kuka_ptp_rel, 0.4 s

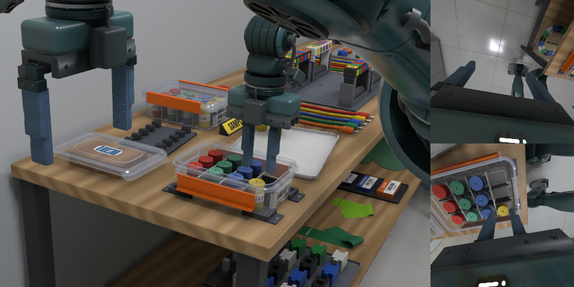R joints 109 15 -112 108 -77 68 -5, 376 -9 838, 0 2 -100, -100 -2 0, 31. L joints -19 119 28 104 118 -89 26, 396 381 1000, 0 0 -100, 0 -100 0, 110. Torso joints 282. Base. Camera 3 802 1213, 46 -81 -36, -86 -50 4

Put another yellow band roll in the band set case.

R: PTP_REL {A1 1.30, A2 13.00, A3 -1.71, A4 2.71, A5 -0.66, A6 2.35, A7 -24.71}
L: PTP_REL {A1 0.09, A2 -0.06, A3 -0.02, A4 0.01, A5 -0.01, A6 -0.07, A7 -0.02}
